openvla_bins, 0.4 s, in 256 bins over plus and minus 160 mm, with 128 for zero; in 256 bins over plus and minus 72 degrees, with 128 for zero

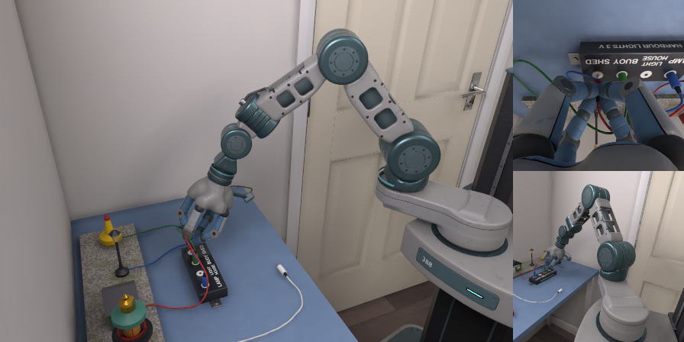R -152 159 1000, -41 87 27, -31 15 -94, 5, tips 0 -10 156, 10 0 157, 0 13 157, -15 0 157. Camera 699, 1 -87 -48

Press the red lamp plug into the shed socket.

128 131 130 128 128 128 0 128 128 128 128 128 128 128 128 128 128 128 128
